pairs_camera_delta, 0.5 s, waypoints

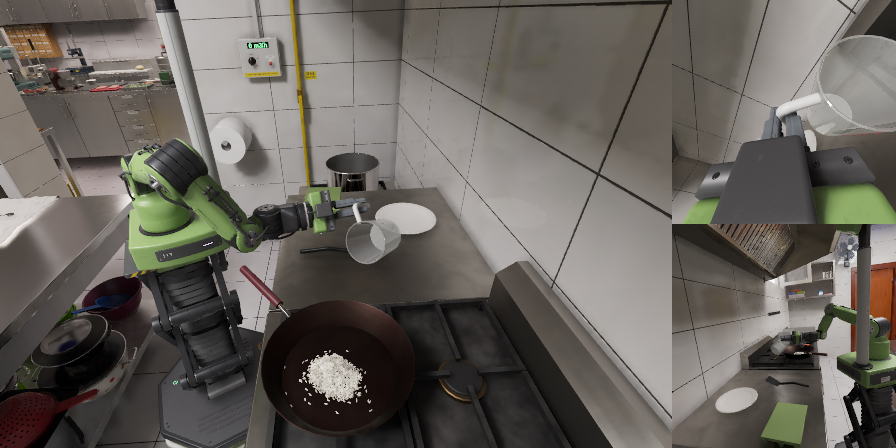R 60 -44 814, 97 -17 16, 19 98 -7, 11. Camera 672, -4 -84 -54

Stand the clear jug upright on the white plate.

position x=+50 y=-79 z=+178 rotation rx=-31.9 ry=-9.9 rz=-2.7 grip=-11
